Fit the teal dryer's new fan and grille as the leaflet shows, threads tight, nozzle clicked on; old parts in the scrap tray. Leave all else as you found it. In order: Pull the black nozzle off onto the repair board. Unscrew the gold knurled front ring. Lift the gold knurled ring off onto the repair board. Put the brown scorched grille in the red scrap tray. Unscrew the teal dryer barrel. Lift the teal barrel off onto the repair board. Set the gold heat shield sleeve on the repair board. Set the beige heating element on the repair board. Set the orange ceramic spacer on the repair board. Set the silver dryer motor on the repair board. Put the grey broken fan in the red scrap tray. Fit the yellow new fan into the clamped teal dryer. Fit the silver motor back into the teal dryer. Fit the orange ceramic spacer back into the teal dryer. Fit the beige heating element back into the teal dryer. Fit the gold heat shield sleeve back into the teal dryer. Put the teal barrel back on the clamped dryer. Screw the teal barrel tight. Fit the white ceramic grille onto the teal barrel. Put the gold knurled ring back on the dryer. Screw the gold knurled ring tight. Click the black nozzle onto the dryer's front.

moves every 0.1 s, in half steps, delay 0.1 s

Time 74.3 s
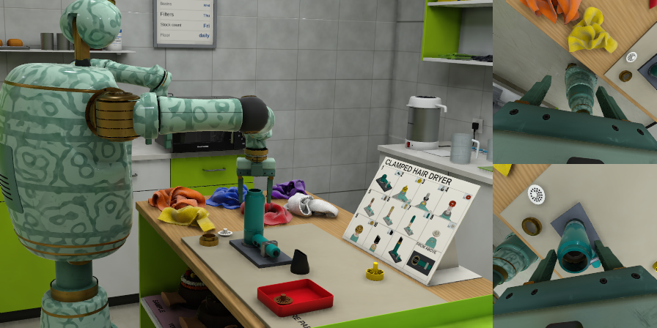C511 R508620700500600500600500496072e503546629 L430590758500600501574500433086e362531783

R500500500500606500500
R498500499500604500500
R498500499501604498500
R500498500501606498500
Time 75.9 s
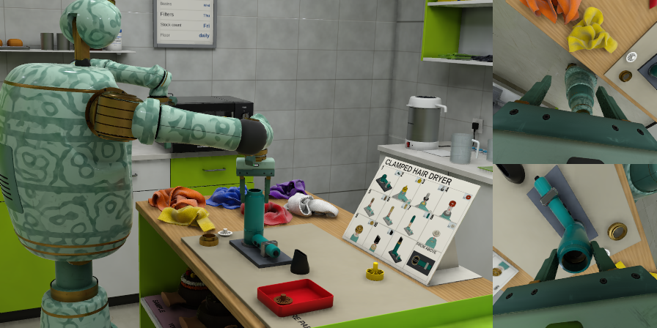C511 R508620700500600500400500502059e502559627 L430590758500600501574500433086e362531783

R500498500500480500500
R500498500500458500500
R500498500500428500500
R500498500499402502500
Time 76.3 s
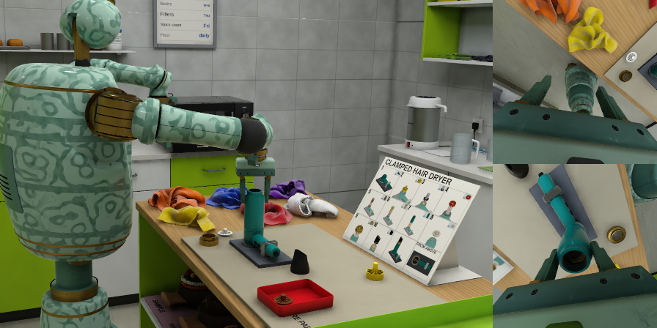C511 R508620700501600500402501482058e502559627 L430590758500600501574500433086e362531783

R500498500499392502500
R500498500499388502500
R501498498499390502500
R501498498499390502500
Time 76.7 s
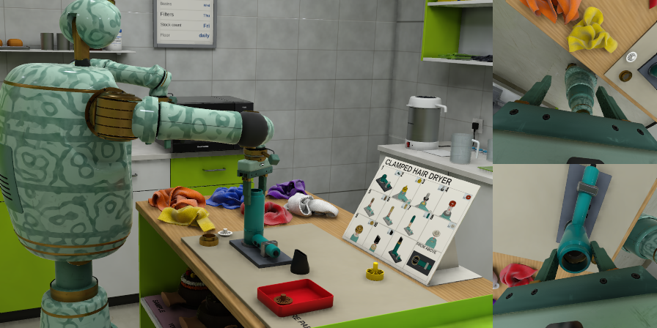C511 R508620700501600501446501416058e503555627 L430590758500600501574500433086e362531783

R500498500497388501500
R500498500497390501500
R500498500497388501500
R501498498497388501500
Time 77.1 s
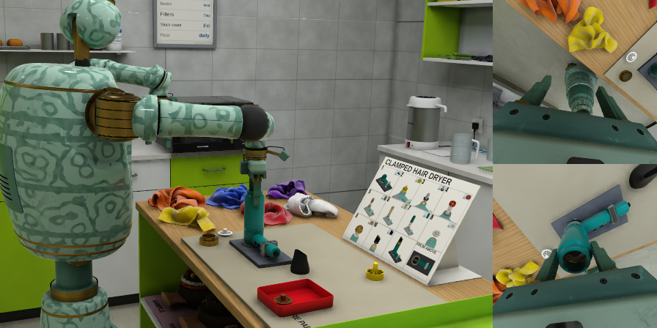C511 R508620700500600502525502403058e503551628 L430590757500600501574500433086e362531783

R501498498497388501500
R500498500498390499500
R500498500498388499500
R500498500498390499500
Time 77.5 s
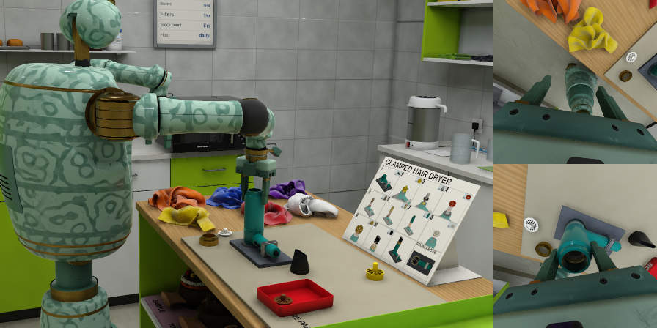C511 R508620700499600501589501454058e503547628 L430590758500600501574500433086e362531783

R500498500498388499500
R500498500498388499500
R500498500498388499500
R500498500500390500500
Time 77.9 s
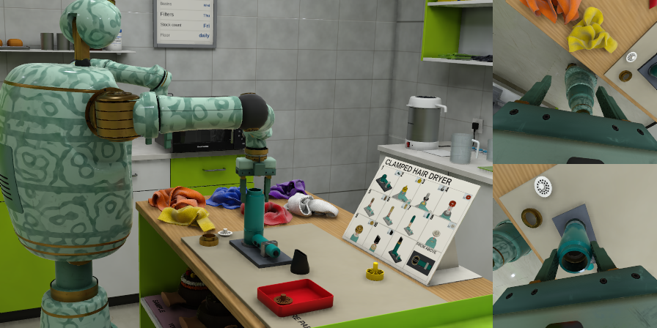C511 R508620700499600500594501535058e503544630 L430590758500600501574500433086e362531783

R500498500500388500500
R500498500500388500500
R500498500499390502500
R500498500499390502500
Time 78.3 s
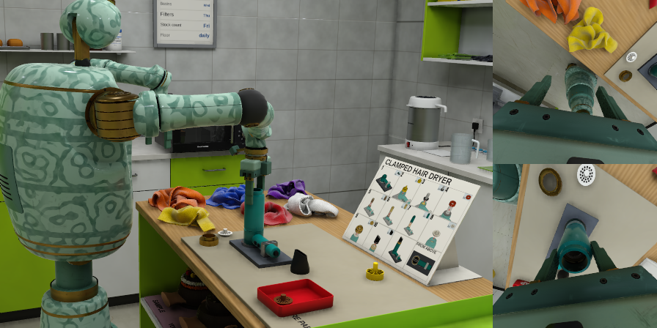C511 R508620700500600500537500593058e502542631 L430590758500600501574500433086e362531783

R501498498499388502500
R501498498499388502500
R499498497499390502500
R501498498497398501500
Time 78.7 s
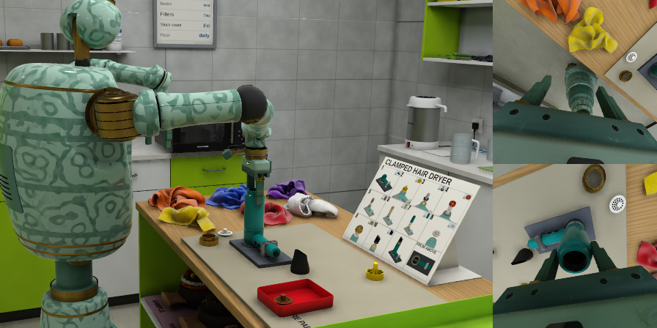C511 R508619700500600500456500590058e502540631 L430590758500600501574500433086e362531783

R501498498497436501500
hold
hold
hold
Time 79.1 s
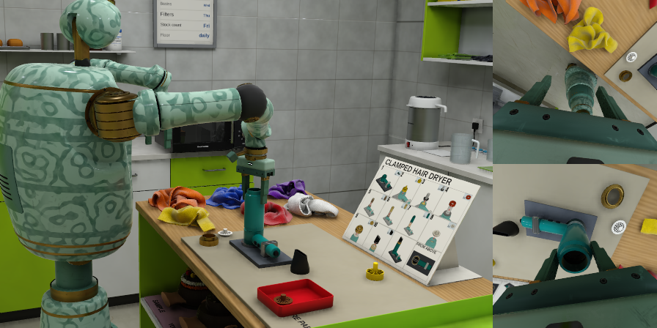C511 R508619700500600500425500566058e502539632 L430590758500600501574500433086e362531783

R501498498498504499513
R501498498498514499500
R499498497498550499500
R498500499500586500500
R498500499500604500500
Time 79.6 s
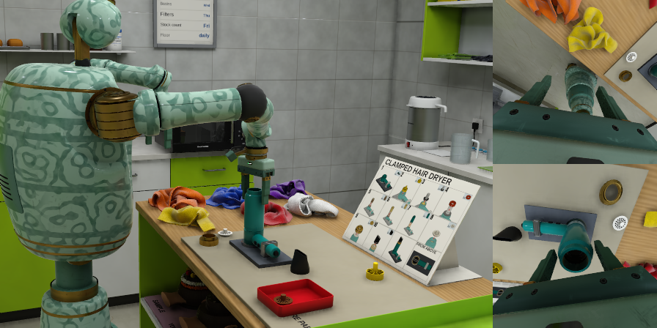C511 R509619700501600500437501578071e502539632 L430590758500600501574500433086e362531783

R498500499500606500500
R498498499501606498500
R500498500501606498500e503514491
R500500500500606500500
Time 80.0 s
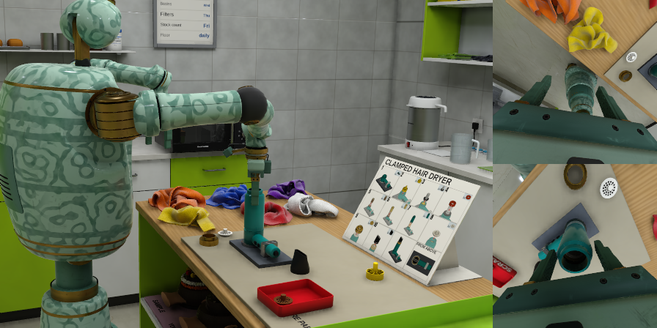C511 R508619700500600499511501599071e502541631 L430590758500600501574500433086e362531783

R499500497500606500500
R498498499501606498500
R498500499501606498500
R500500500501606498500
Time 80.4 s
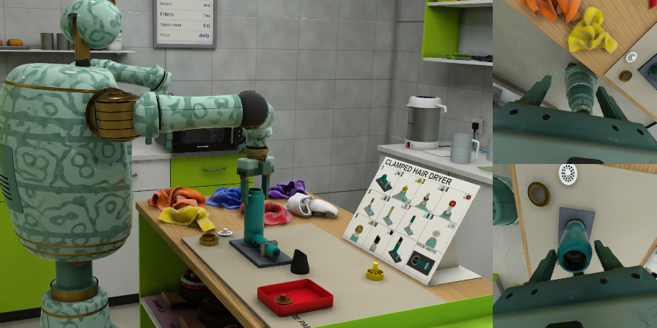C511 R508619700500600500579500562071e502543630 L430590758500600501574500433086e362531783

R500500500501606498500
R498500499500606500500
R498500499500606500500
R500498500501606498500
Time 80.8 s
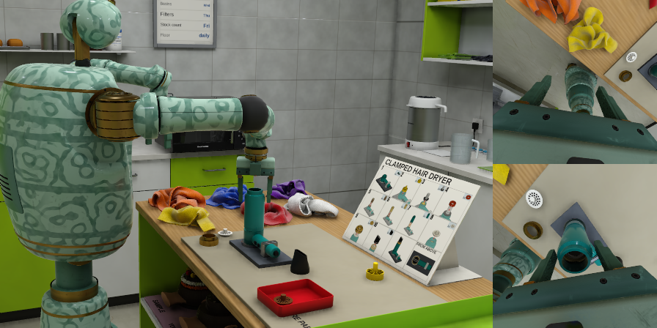C511 R508619700499600500599501487071e503546629 L430590758500600501574500433086e362531783

R500498500501606498500
R498500499501604498500
R499500497500604500500
R500498500500606500500
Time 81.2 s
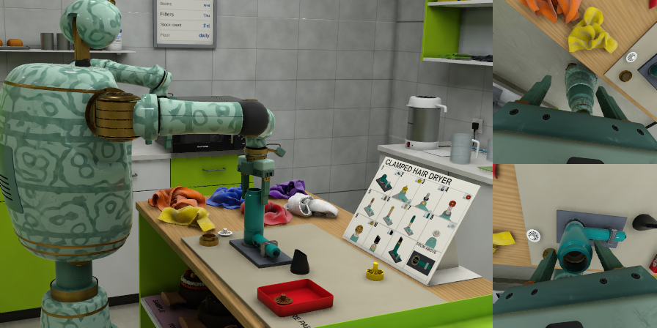C511 R508619700500600500560500420071e503549629 L430590758500600501574500433086e362531783

R500498500501606498500
R500500500501606498500
R498500499500606500500
R498500499500606500500
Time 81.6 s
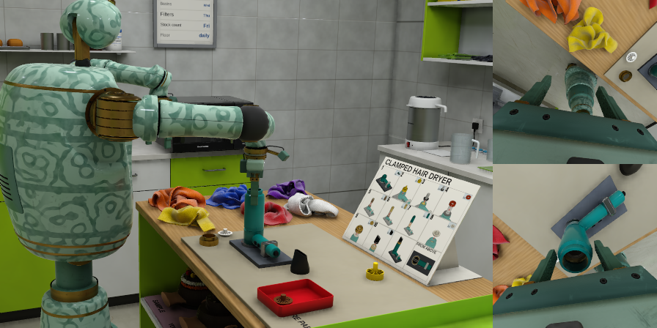C511 R508619700500600501485501401071e503552628 L430590758500600501574500433086e362531783

R501498498499606497500
R501500498501606498500
R500500500500608500500
R498500499500606500500
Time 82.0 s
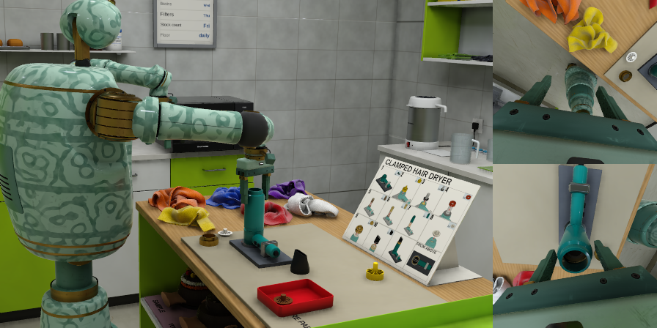C511 R508619700501600500419501442071e503555627 L430590758500600501574500433086e362531783

R498498499501598498473
R498498499501558498500
R500500500500512500500
R500500500500480500500
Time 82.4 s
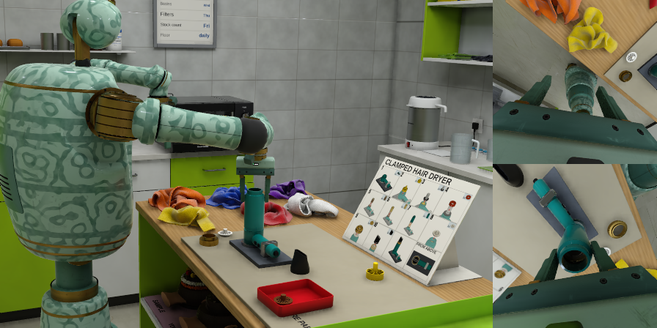C511 R508619700500600500400500503059e502558627 L430590758500600500574500433086e362531783

R500500500500458500500
R500498500500432500500
R500498500499410502500
R501498498499398502500
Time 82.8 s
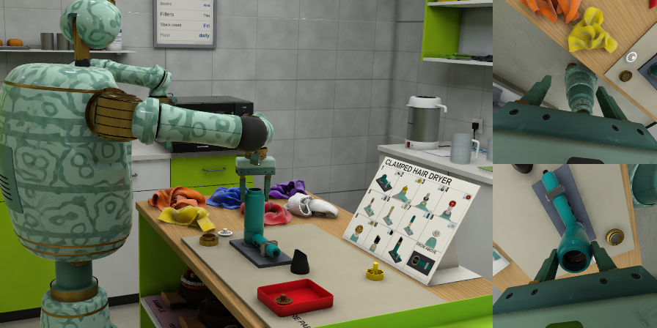C511 R508619700501600500404501473059e503557627 L430590758500600501574500433086e362531783

R501498498499396502500
R501498498499398502500
R500498500499398502500
R500498500497398501500
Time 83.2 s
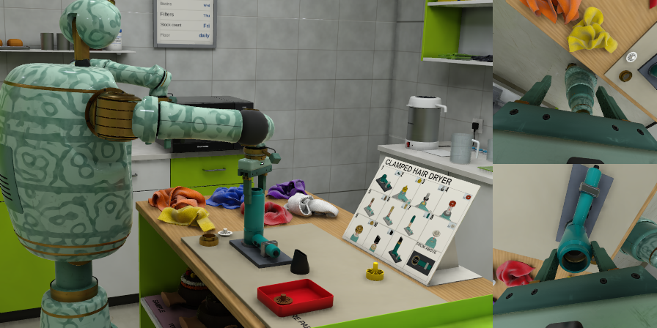C511 R508619700501600501449501414059e503553627 L430590758500600501574500433086e362531783

R500498500497396501500
R501498498497398501500
R501498498497398501500
R501498498497398501500
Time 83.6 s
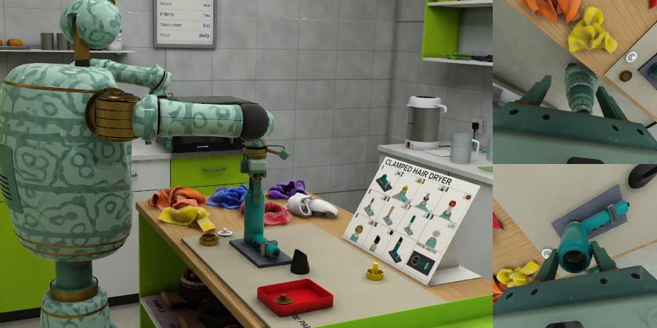C511 R508619700500600502524501403059e503550628 L430590758500600501574500433086e362531783

R500498500497398501500
R500498500498396499500
R500498500498398499500
R500498500498398499500
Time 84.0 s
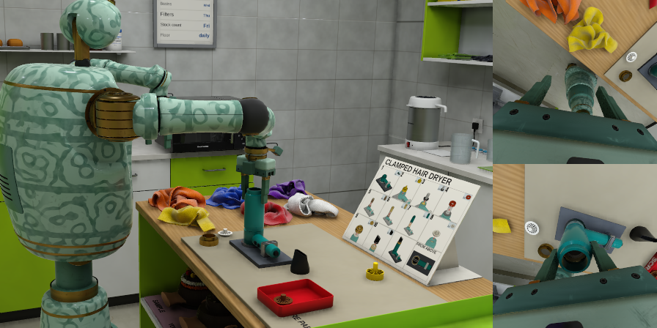C511 R508619700499600501585501447059e503547629 L430590758500600501574500433086e362531783

R500498500498396499500
R500498500498396499500
R500498500498398499500
R500498500498396499500
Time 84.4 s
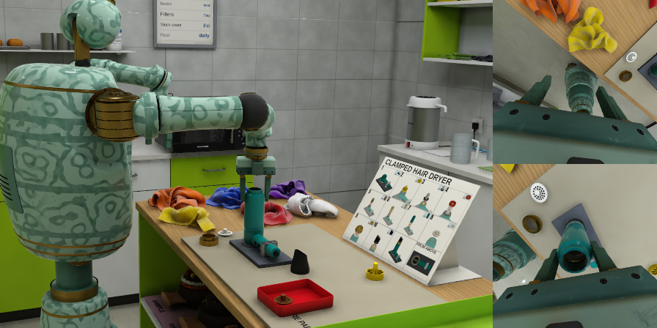C511 R508619700499600501598500521059e503544630 L430590758500600501574500433086e362531783

R500498500498398499500
R500498500498398499500
R500498500498398499500
R499498497497396501500
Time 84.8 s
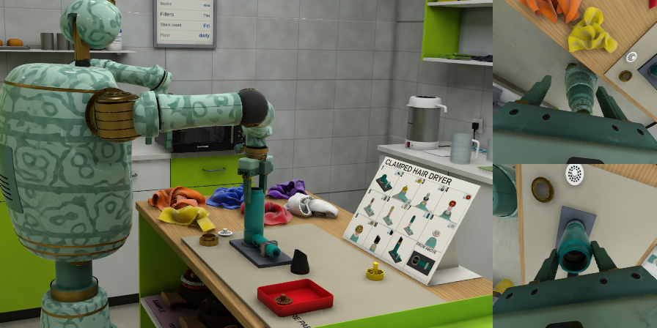C511 R508619700500600500555500583059e502542630 L430590758500600501574500433086e362531783

R499498497499404502500
R501496498500440500500
R501492498500480500500
hold
